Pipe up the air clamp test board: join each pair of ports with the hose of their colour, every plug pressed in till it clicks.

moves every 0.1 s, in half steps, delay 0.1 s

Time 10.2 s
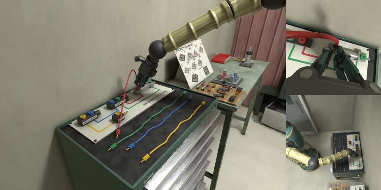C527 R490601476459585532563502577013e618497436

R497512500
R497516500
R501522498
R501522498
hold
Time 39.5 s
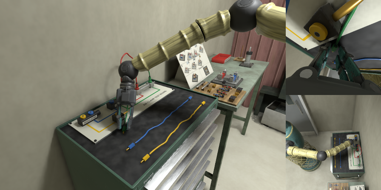C527 R475614399491582444599510498026e589515426

hold
hold
R498496499
R500472500506498502500
R499444504514494505500
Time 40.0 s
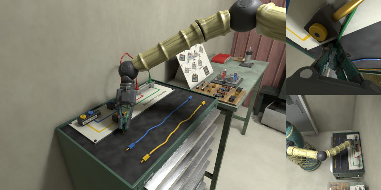C527 R475613400491582444599510499013e589513426

R499420514529486511500
R500410524546478518500e520392472
R503420534556474521500e523386465
R502436541561474522500e521390458
R500454547560474523500
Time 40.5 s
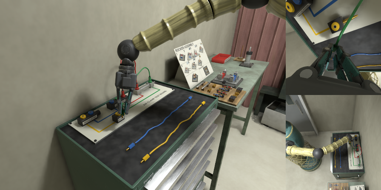C527 R475594406484595474595521521013e594487419

R499464549560472523500
R498474550559472521500
R496480554559474521500e488414425
R494490552554478522500e477426419
R495496548546480518500e464436407
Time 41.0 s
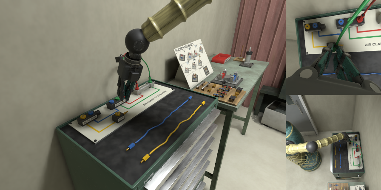C527 R475586420465592519581520555013e594464402

R496498546541482515500e453452404
R494500542535486513500e453470419
R490504537529490511500e454486434
R491508536526490509500e467502467
R493510534524490508500e500520524
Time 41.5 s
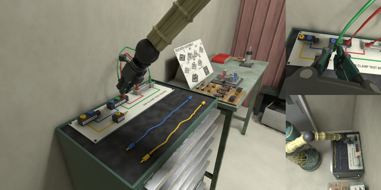C527 R473586431450577540570509570013e584458385

R490508537523490509500e526538576
R481510553522490511500e527554586
R471514563520490510500
R470516552
R474510536
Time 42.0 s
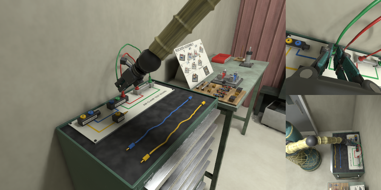C527 R468590444441564549564500577013e587469400

R488502516502500501500
hold
R502498501
hold
R498500499
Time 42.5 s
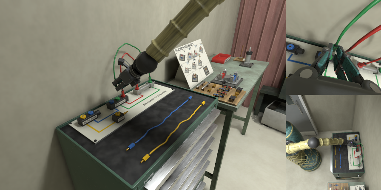C527 R466591448440563549563500577013e586471402

hold
hold
hold
hold
hold
R504526495498500499500
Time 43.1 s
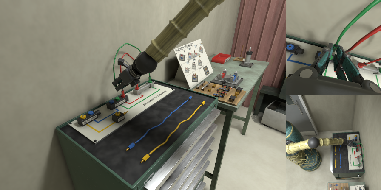C527 R466591447440563549563500577013e586471401

R507550493
R505554496497500500500e496536526
R501542498
R500526497
R501516496
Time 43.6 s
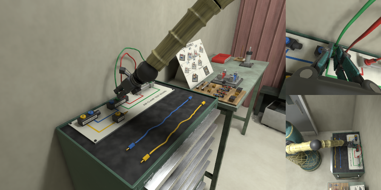C527 R466602447440564548563501577013e585479407

R499508502
R496512505
R498516503
R500520497
R502516497
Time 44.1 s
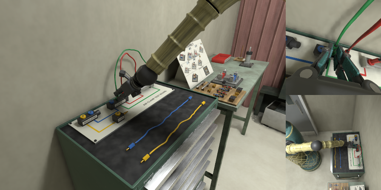C527 R466605447440564549564501577013e584482409

R502514497
hold
hold
hold
R500520497498498496500
R498532499496498495500
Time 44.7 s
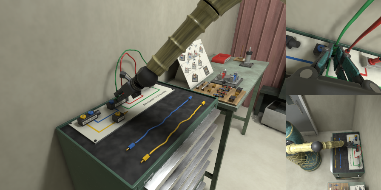C527 R466605447440563549564501577013e584483409

R498538499495500494500
R497542500491500491500e472508480
R497542500
R497532500493498490500
R500520500495498494500
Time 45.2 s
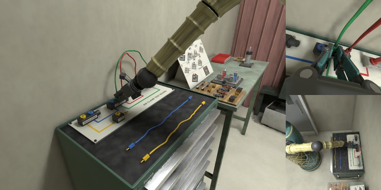C527 R466607447440564549564501577013e583484408

R500510500498500499500
R500502500500500500500
R500494500
hold
hold
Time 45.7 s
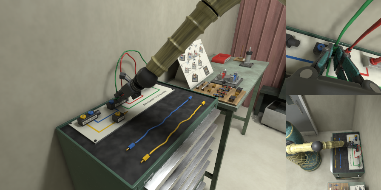C527 R466607447441565548563501577013e583483408

R501500498
hold
hold
hold
R500498500500500500513
hold
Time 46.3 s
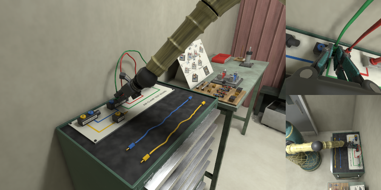C527 R466607447441565548563501577013e584483409

hold
hold
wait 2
R501500498
hold
R507496490
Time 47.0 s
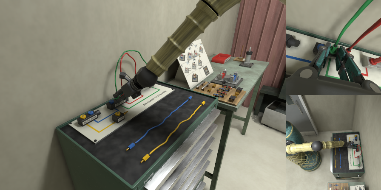C527 R466607447441565548563501577027e584483409

R523482472
R538468451493504500500
R541462436474512498500e520432465
R538464427459520495507
R529472432458522494500e485418412
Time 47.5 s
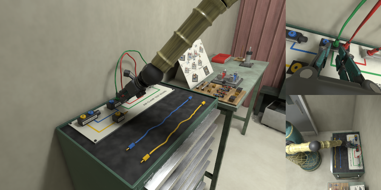C527 R474601436444570543568510573027e589470403

R519478447464518496500e480438421
R513484458468516496500e498464462
R513486462468516496500e525486510
R515488456464518496507e553512560
R516484447455520494500e576536597
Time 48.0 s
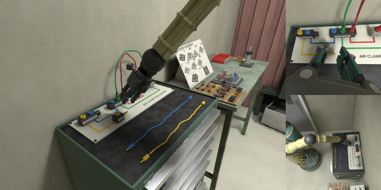C527 R479595423452584527579528554037e592462399

R516484440447524494506e583554607
R516484437442528495500
R515484435436530496506
R513486435433530493500
R513490438433530493500
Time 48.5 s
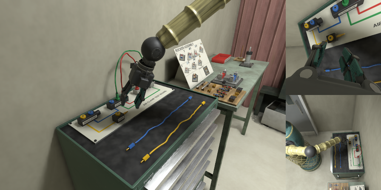C527 R483591407459591493590541515054e610477422

R511496441433532493500e547590571
R511502444435532495500
R510510445434530496500
R510514445432532495500
R510524448433532493500
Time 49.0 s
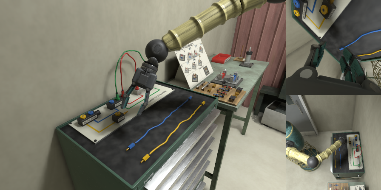C527 R486591391456577454589530466054e621500437

R508534451436530496500
R506544458444526496500
R505550466455522497500e526612529
R502548474474512498500e513582517
R501540481490504500500e504550508
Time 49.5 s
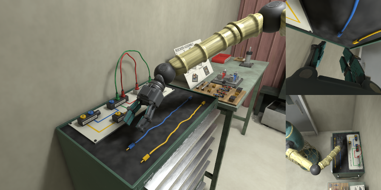C527 R488601381446552434578502437054e627525445

R499522487
hold
hold
hold
R494518495500502500472
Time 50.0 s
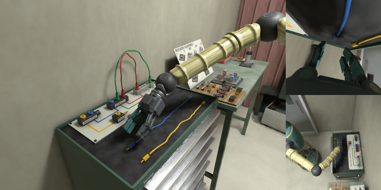C527 R488605379445550433578500437054e626528446

R489532492
R488538486
R489534487
R493526490
R496516492
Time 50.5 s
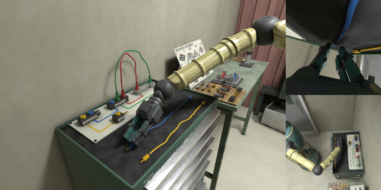C527 R485613376445550433577500436026e622534445

R498508496
hold
hold
R498504496500502500474
hold
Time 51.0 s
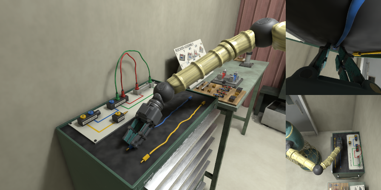C527 R485614376445550433577500436026e622534445

hold
R498504499
R497490500504496501500
R495464504509494501500
R487434508520486502500e481426486
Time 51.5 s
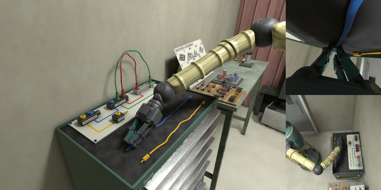C527 R485612376445551434578502437013e621530444

R481420513539472504500e462386470
R471422519552464503500e446372456
R466436523555462503500e440380446
R464450526556462504500e438396443
R464458529556464504500e439412441
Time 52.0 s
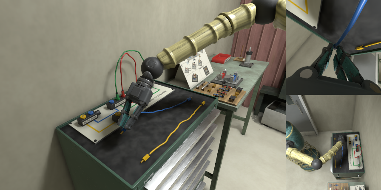C527 R478594381460573445591525466013e608502433

R463464527556464504500
R462470529556462504500
R459476529556462504500
R460482531556462504500
R461486533558462505500e448450435
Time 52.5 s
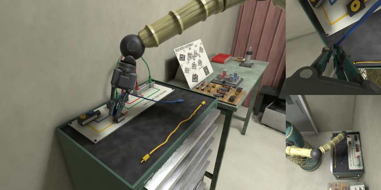C527 R468587389470592475593534514013e594485417

R459490537558462505500
R456496540555464506500
R452498542555462506500
R449504547556462504500e448478435
R443508555558462505500e444490437
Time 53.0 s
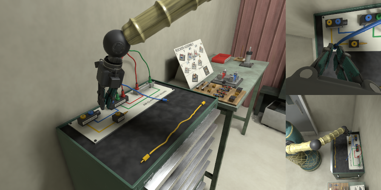C527 R456585399468594512578519559013e581477401

R439512557548468505500e449506451
R440514558532478504500e455526470
R449516550518488503500e467534488
R463514537e476534500
R478506524e486522502
